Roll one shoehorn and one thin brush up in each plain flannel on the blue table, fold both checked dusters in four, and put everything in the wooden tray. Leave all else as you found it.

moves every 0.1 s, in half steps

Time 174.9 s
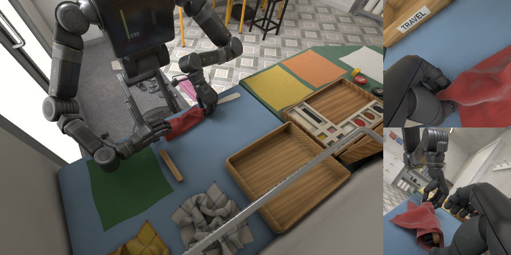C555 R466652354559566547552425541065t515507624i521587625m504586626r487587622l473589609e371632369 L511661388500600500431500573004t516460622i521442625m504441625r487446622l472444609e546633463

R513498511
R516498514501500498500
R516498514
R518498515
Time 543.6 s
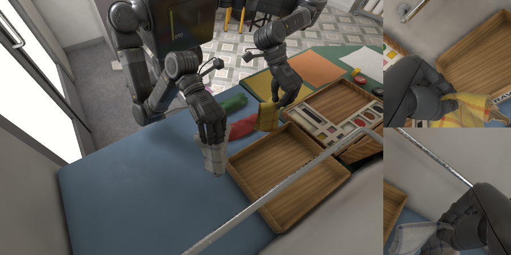C555 R516607318521589460541455421000t515537625i521551626m504549626r487547621l473549609e453639369 L572619359509599486449517584000t516463626i522447626m503450627r487453622l472451609e610582445

L497504501
hold
hold
hold
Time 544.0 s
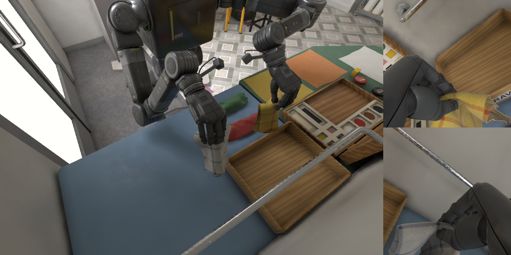C555 R516607318521589460541455421000t515537625i521551626m504549626r487547621l473549609e453639369 L572621359509598485449517584000t516463626i522447626m503450627r487453622l472451609e610582445

hold
hold
L498498499
hold
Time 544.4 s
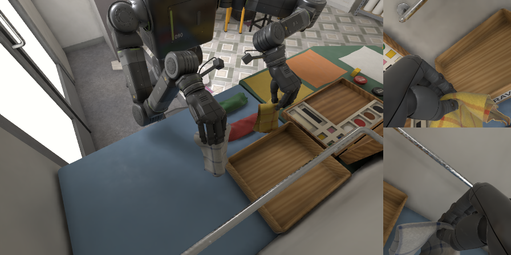C555 R516607318521589460541455421000t515537625i521551626m504549626r487547621l473549609e453639369 L572621359509598485449517584000t516463626i522447626m503450627r487453622l472451609e610582445

hold
hold
hold
L501504496
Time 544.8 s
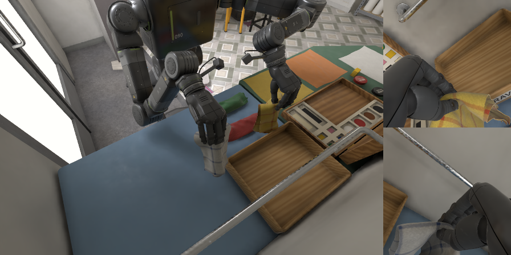C555 R516607318521589460541455421000t515537625i521551626m504549626r487547621l473549609e453639369 L572621359509598485449517584000t516463626i522447626m503450627r487453622l472451609e610582445

L505512491
L507520486499500497500
L511524480
L512526479498500499500
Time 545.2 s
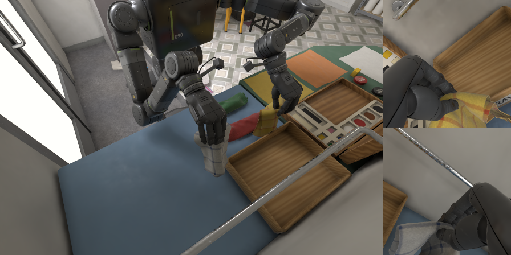C555 R516607318521589460541455421000t515537625i521551626m504549626r487547621l473549609e453639369 L575625355510598485449518584000t516463626i522447626m503450627r487453622l472451609e609585444

L512524479498500499500e498506495
L512524479
L512522479498500499500
L512524479496500499500
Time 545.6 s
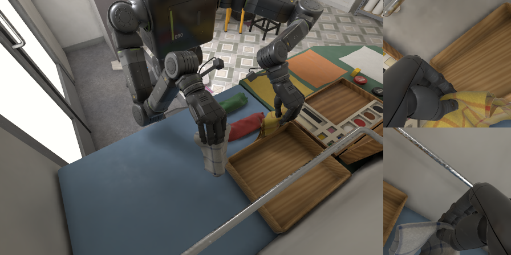C555 R516607318521589460541455421000t515537625i521551626m504549626r487547621l473549609e453640369 L577630351510598484449519584000t516463626i522447626m503450627r487453622l472451609e608586443

L513524479
L514524477
L512520477
L513518475
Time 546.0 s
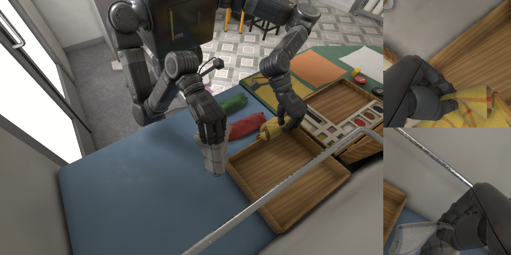C555 R516607318521589460541455421000t515537625i521551626m504549626r487547621l473549609e453640369 L580636345510598483449520584000t516463626i522447626m503450627r487453622l472451609e607589441

L515516475
L515514474
L515512474
L515512474500500500500
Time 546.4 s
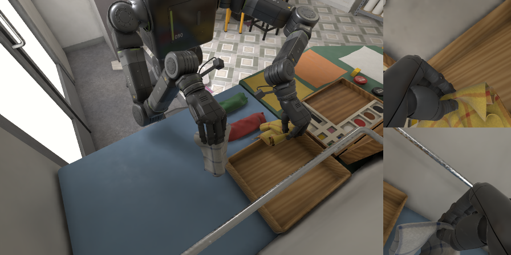C555 R516607318521589460541455421000t515537625i521551626m504549626r487547621l473549609e453640369 L584640339510598483449520584000t516463626i522447626m503450627r487453622l472451609e605591438

L514510477e491496484
L511506480502500501500e493492485
L507502486e495498490
hold
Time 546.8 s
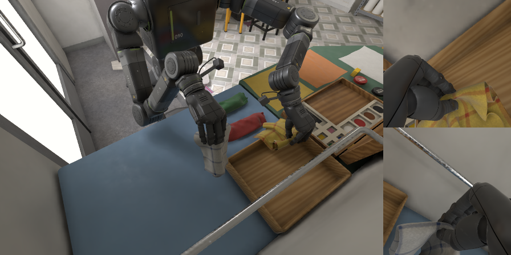C555 R516607318521589460541455421000t515537625i521551626m504549626r487547621l473549609e453640369 L586642335510598484449519584000t516462626i522447626m503450627r487453622l472451609e604591436

hold
L499496502
hold
hold
hold
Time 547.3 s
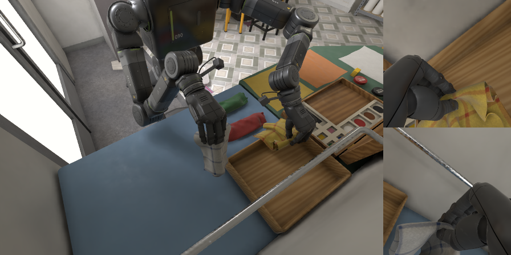C555 R516607318521589460541455421000t515537625i521551626m504549626r487547621l473549609e453640369 L586641335510598484449519584000t516462626i522447626m503450627r487453622l472451609e604591436

hold
hold
hold
hold
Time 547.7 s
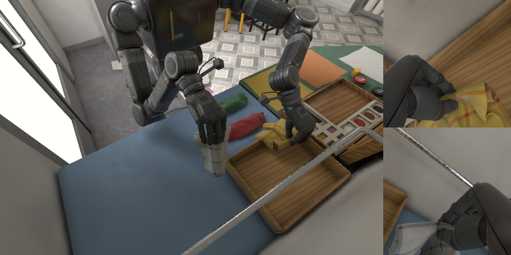C555 R516607318521589460541455421000t515537625i521551626m504549626r487547621l473549609e453640369 L586641335510598484449519584000t516462626i522447626m503450627r487453622l472451609e604591436

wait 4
L504498495
L509500486502500501500
L512502479
L515504475502500501500
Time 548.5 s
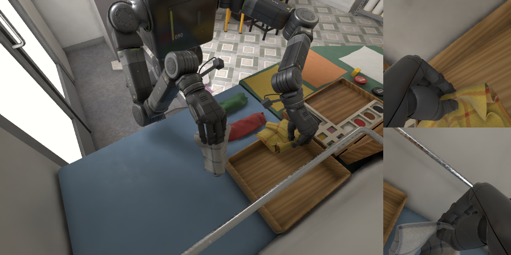C555 R516607318521589460541455421000t515537625i521551626m504549626r487547621l473549609e453640369 L588642333510598485449518584000t516462626i522447626m503450627r487453622l472451609e602591434

L515506475504500501500
L515508475503500503500
L515508475
L514510477502500501500
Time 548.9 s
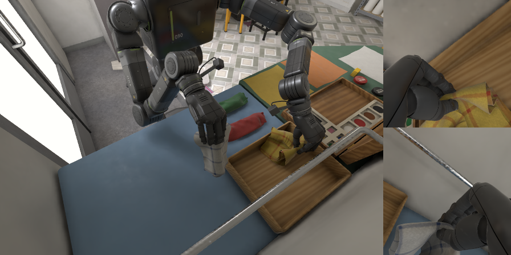C555 R516607318521589460541455421000t515537625i521551626m504549626r487547621l473549609e453640369 L592644327508599487448515584000t516462626i522447626m503450627r487453622l472451609e600592430

L514512477504500501500
L514512477503500503500
L513514481503500503500
L510514484
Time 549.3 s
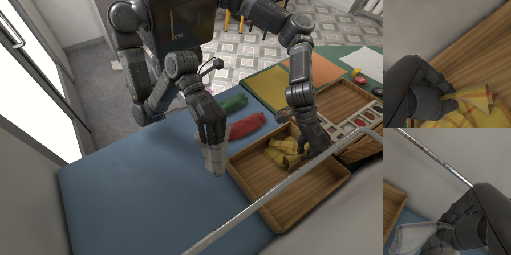C555 R516607318521589460541455421000t515537625i521551626m504549626r487547621l473549609e453640369 L595647323506599490448512585000t516462626i522447626m503450627r487453622l472451609e596592426

L508510488502500501500
L505506491502500501500
L503502497
L500500500
